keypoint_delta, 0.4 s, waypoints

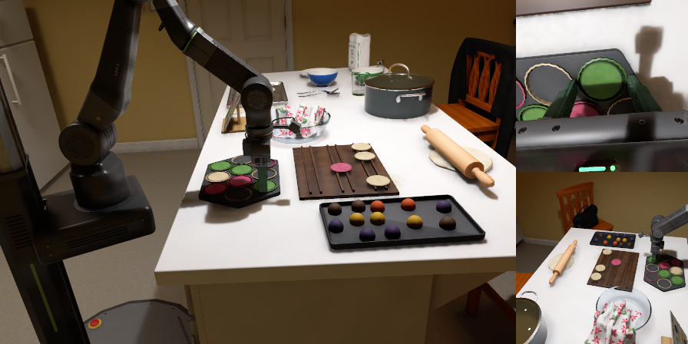R -20 471 959, 0 100 0, -2 0 -100, 68. Base. Camera 503, -3 42 91, 100 7 0

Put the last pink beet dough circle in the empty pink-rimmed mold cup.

R520463506484500500517500502 B500500500
